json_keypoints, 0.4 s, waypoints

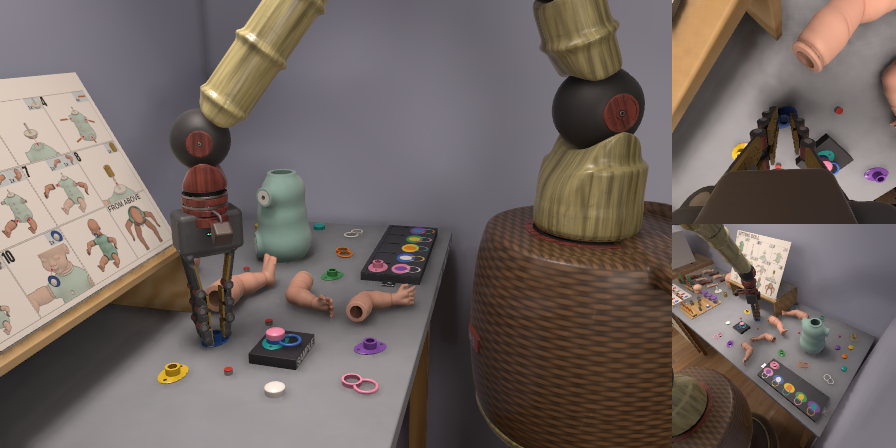R 614 83 25, 0 0 -100, -90 -44 0, 18. Base. Camera 460 936 437, -3 -96 -29, -100 4 -1
{"arm": {"points": [614.6, 83.0, 145.4, 631.4, 91.1, 25.3, 597.2, 74.1, 25.5]}, "base": [0.0, 0.0, 0.000]}

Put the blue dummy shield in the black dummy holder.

{"arm": {"points": [598.4, 64.4, 209.8, 612.8, 72.6, 89.7, 583.0, 57.1, 89.8]}, "base": [-0.1, -0.2, 0.000]}
